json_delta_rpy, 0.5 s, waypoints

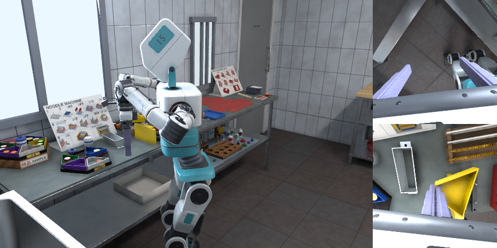R 320 -373 1019, -1 0 -100, -92 -39 1, 3. L 300 319 1106, 0 0 -100, 0 -100 0, 128. Base. Camera 250 1572 1626, -15 -93 -32, -99 16 0

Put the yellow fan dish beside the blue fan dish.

{"right": {"position": {"x": 116.5, "y": 163.4, "z": -20.9}, "rotation": {"roll": 0.0, "pitch": -0.2, "yaw": -7.1}, "grip": 0.03}, "left": {"position": {"x": 0.0, "y": 0.2, "z": -0.1}, "rotation": {"roll": -0.1, "pitch": 0.0, "yaw": 0.0}}, "base": {"forward": -0.2, "left": 0.0, "turn_left": 0.0}}
